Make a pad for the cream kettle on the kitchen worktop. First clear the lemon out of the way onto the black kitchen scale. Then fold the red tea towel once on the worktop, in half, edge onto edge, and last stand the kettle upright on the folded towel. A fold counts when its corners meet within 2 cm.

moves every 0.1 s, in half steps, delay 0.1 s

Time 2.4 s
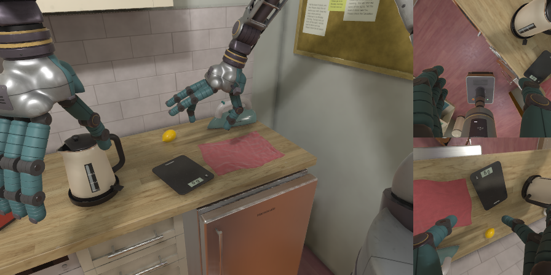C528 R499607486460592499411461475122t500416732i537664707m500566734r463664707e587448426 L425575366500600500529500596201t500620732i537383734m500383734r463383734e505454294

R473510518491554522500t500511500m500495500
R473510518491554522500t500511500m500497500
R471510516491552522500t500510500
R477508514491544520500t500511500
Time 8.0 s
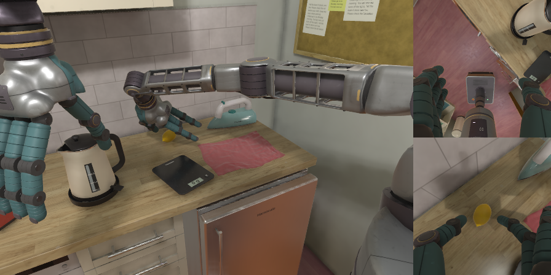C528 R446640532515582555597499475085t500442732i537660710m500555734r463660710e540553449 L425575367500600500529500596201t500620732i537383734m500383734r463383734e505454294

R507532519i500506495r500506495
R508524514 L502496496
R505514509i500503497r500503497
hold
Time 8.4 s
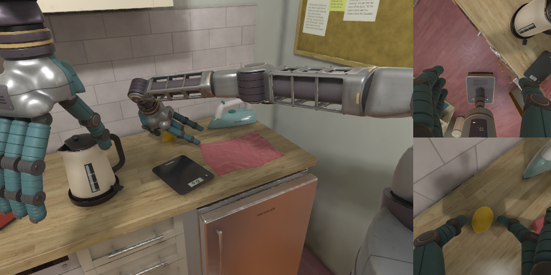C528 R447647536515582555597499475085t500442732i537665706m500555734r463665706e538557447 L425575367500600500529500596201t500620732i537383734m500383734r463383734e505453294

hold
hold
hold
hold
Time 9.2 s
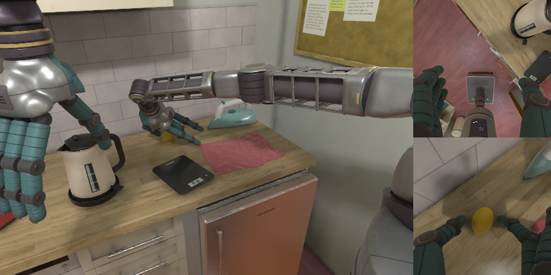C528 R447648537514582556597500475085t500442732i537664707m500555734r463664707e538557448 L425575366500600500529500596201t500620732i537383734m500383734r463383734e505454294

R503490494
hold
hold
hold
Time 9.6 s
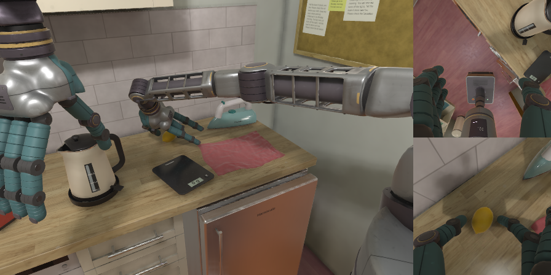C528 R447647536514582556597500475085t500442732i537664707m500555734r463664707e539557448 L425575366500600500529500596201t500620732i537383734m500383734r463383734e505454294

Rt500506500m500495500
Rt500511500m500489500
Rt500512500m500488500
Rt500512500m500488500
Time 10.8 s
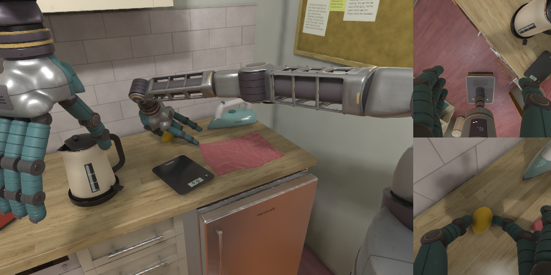C528 R447647536514582556597500475053t500458732i537654714m500539734r463654715e539557448 L425575367500600500529500596201t500620732i537383734m500383734r463383734e505454294

Ri500489507r500489507
Ri500489507r500489507
Ri500489507r500489507
Ri500489506r500489506
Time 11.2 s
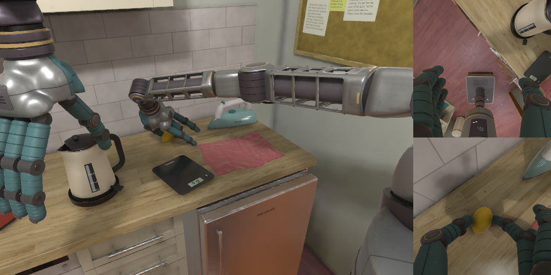C528 R447647536514582556597500475052t500459732i537641724m500539734r463641724e539557448 L425575366500600500529500596201t500620732i537383734m500383734r463383734e505454294

R503484497i500489506r500489506
R503470497i500490505r500490505
R503444494i500492504r500492504e494486500
R505426485
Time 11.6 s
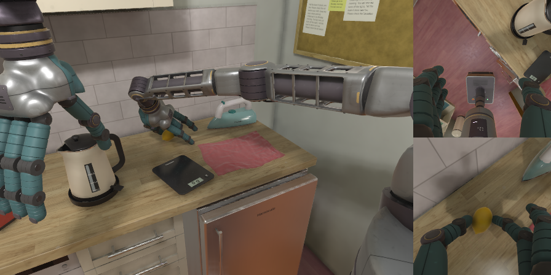C528 R447644536514582556597500475052t500459732i537628731m500539734r463628731e539556449 L425575367500600500529500596201t500620732i537383734m500383734r463383734e505454294

R512422464499496501500
R520426443500490500500
R529450420499486499500
R535474403497484497500
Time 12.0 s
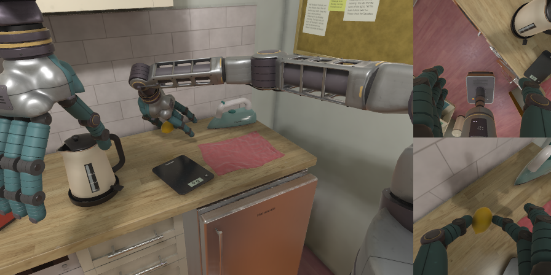C528 R450630528510581557598501481052t500459732i537625732m500539734r463625732e549549456 L425575366500600500529500596201t500620732i537383734m500383734r463383734e505454294

R537494393497482497500e561504530
R537498391497482497500e549508523
R538500386496482496500e541510517
R538496386496482496500
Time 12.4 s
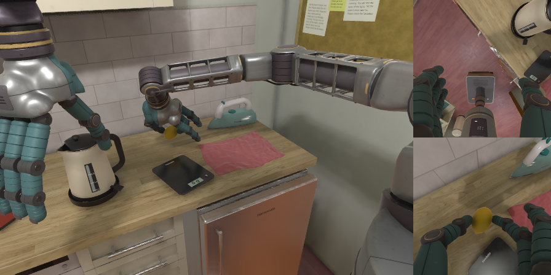C528 R456629507502581559600502494052t500459732i537625732m500539734r463625732e565547464 L425575366500600500529500596201t500620732i537383734m500383734r463383734e505454294

R538500386496482496500
R537498388496482496500e524500508
R537500388496484496500e515506505
R536502386496484496500e511510503
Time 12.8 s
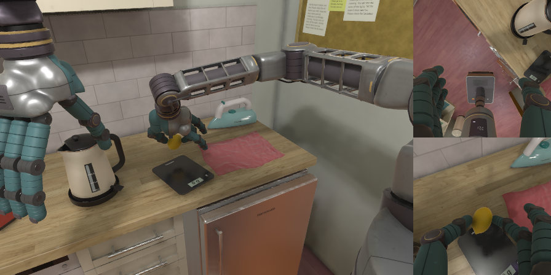C528 R464628485493581559600502509052t500459732i537625732m500539734r463625732e574546468 L425575366500600500529500596201t500620732i537383734m500383734r463383734e505454294

R531520405496486496500
R523538431496490496500
R514552462496494496500
R506550483e492536494
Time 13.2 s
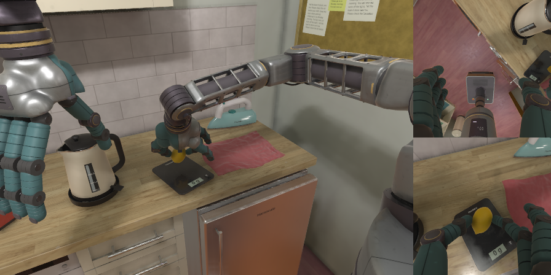C528 R469634468489581558598501518052t500459732i537625732m500539734r463625732e578548468 L425575366500600500529500596201t500620732i537383734m500383734r463383734e505454294

R500536494
R502526496
R502514496
hold
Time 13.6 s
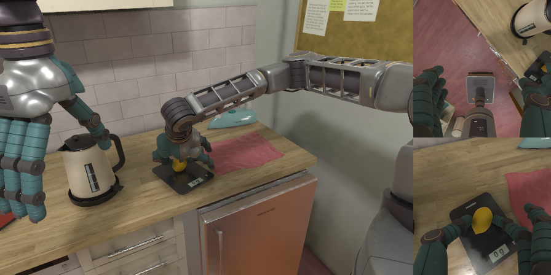C528 R469642467489582557598500518052t500459732i537625732m500539734r463625732e577553468 L425575367500600500529500596201t500620732i537383734m500383734r463383734e505454294

hold
hold
Rt500510498m500484496
R501496499t500505499m500492498
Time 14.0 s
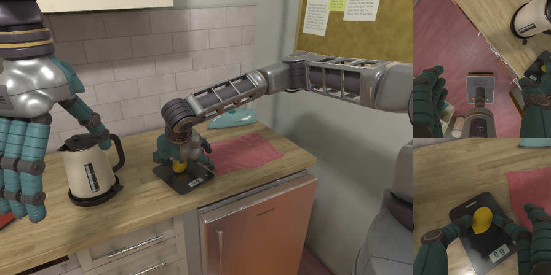C528 R469643467489582556598500519052t500459732i537625732m500539734r463625732e577554468 L425575366500600500529500596201t500620732i537383734m500383734r463383734e505454294

Rt500499500m500500501
Rm500501500
Rt500498500m500501500
Rt500498500m500502499
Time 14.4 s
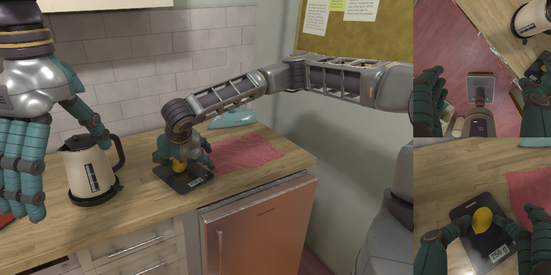C528 R469642467489582556598500519056t500457732i537625732m500541735r463625732e577554468 L425575366500600500529500596201t500620732i537383734m500383734r463383734e505454294

Rt500497500m500503500
Rt500492500i500518491m500508500r500518491
Rt500493500i500522488m500506500r500522488
Rt500496500i500522487r500522487
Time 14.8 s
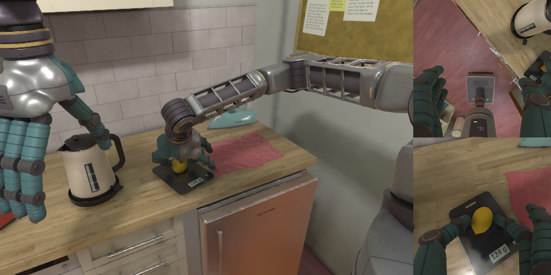C528 R469643467489582556598500519066t500452732i537635728m500546735r463635728e577554468 L425575366500600500529500596201t500620732i537383734m500383734r463383734e505454294

Ri500520486r500520486
Ri500517487r500517487
Ri500512490r500512490
hold
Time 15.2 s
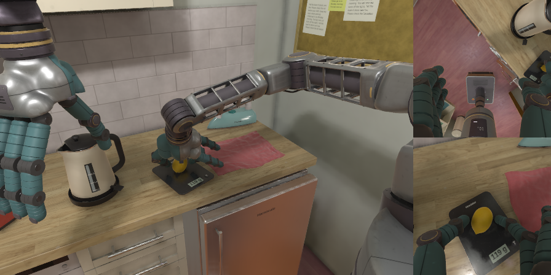C528 R469643467489582556598500519071t500450732i537659711m500548735r463659711e577554468 L425575366500600500529500596201t500620732i537383734m500383734r463383734e505454294

Ri500503497r500503497
hold
R502492496t500497500m500503500r500501499
R502484496t500495500m500504500
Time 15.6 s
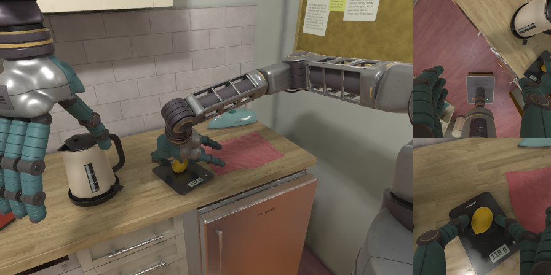C528 R469643467489582556598500519071t500449732i537664707m500548735r463663707e577554468 L425575366500600500529500596201t500620732i537383734m500383734r463383734e505454294

R502470493m500504500
R503446492e494482500
R503426489
R505416487
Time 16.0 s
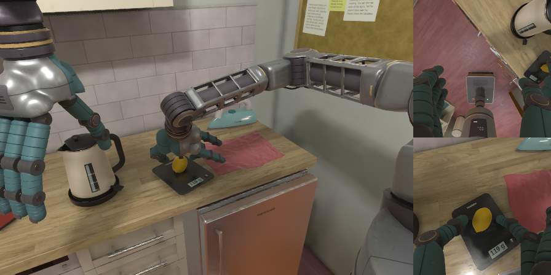C528 R469635466489582556598500519079t500445732i537664707m500552735r463664707e577551468 L425575367500600500529500596201t500620732i537383734m500383734r463383734e505454294

R503420486e489442500
R502438490e487440498
R502460493e489448497
R500480497
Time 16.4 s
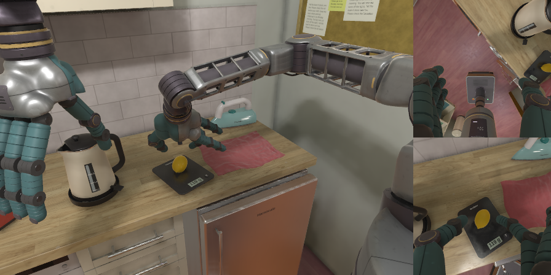C528 R470622464489582556598501519079t500445732i537664707m500552735r463664707e577540468 L425575366500600500529500596201t500620732i537383734m500383734r463383734e505454294

hold
R501496499
hold
hold
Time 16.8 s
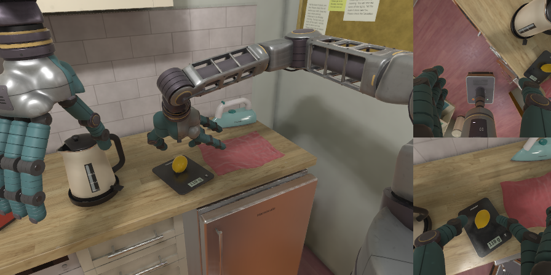C528 R470621464489582556598500518079t500445732i537664707m500553735r463664707e576536468 L425575367500600500529500596201t500620732i537383734m500383734r463383734e505454294

Li500497499r500497499
Li500483493r500483493
Li500472487r500472487
Li500464478r500464478
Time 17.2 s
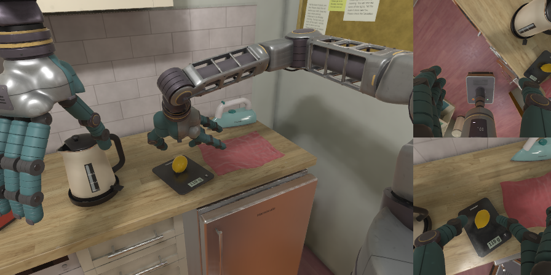C528 R470621464489582556598500518079t500445732i537664707m500553735r463664707e576536468 L425575366500600500529500596201t500620732i537372730m500383734r463372730e505454294

Li500474482r500474482
Li500481485r500481485
hold
hold
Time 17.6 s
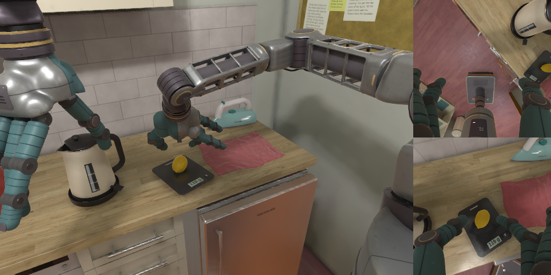C528 R470621464489582556598500518079t500445732i537664707m500553735r463664707e576536468 L425575366500600500529500596201t500620732i537339709m500383734r463339709e505454294

Rt500501500m500499500 L503498497t500499500m500501500
R507498504499500499500t500506500m500494500 L510500505500502500500t500494500m500506500
R517500515496498498500t500512500m500488500 L519504515500504500500t500489500m500512500
R532502533490496498500t500512500m500488500 L537514531501508501500t500489500m500512500
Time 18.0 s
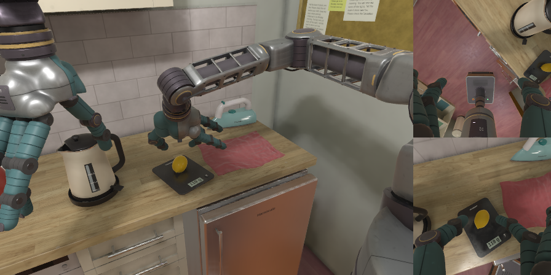C528 R470621465490582556598499519073t500448732i537664707m500549735r463664707e577536468 L426576367500600500530500595199t500615732i537336707m500388735r463336707e505454295

R545506551487496498500t500512500m500488500e570500516 L553522547501510501500t500491500m500511500
R559510568483494497500t500512500m500488500e591506518 L569530561501514501500t500493500m500511500
R566514578479494495500t500502500m500496499e597506515 L577536570500516500500t500494500m500511500
R570510588479494495500t500510498i500494505m500485496r500494505e596502511 L579536574500516500500t500494499m500511499
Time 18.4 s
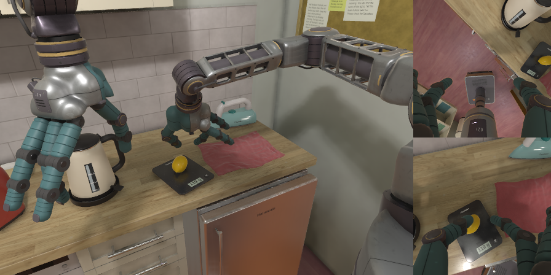C528 R480624476490588547598499522043t500462732i537664707m500534735r463664707e590536471 L437582378500600501538500593172t500604733i537336707m500404735r463336707e508454299

R573516585479494495500t500504500i500501500m500497500r500501500e589508507 L581538574500516500500t500493499m500511500
R571516584480492494500t500506499i500499501m500493499r500499501e583510504 L579538574501516501500t500492499m500512500
R571514584480492494500t500512497i500492507m500484495r500492507e572508501 L580536573503516500500t500491500m500513500
R571514584480494494500t500500501i500501499m500503501r500501499e559514499 L580538573503516500500t500491500m500512500
